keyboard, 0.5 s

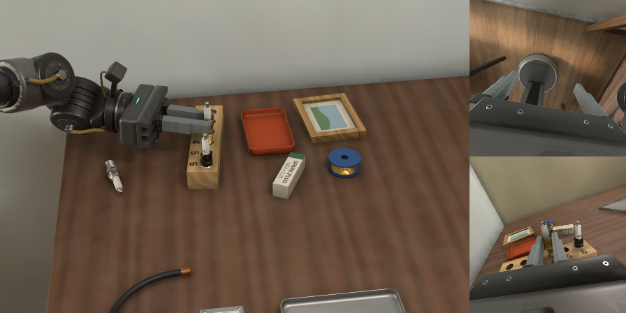R -62 657 1024, 98 5 -19, -19 0 -98, 17. L -642 510 825, 0 100 0, 100 0 5, 110. Camera 725, -1 58 82, 100 2 0

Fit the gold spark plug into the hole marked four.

R> f11 w1 x17
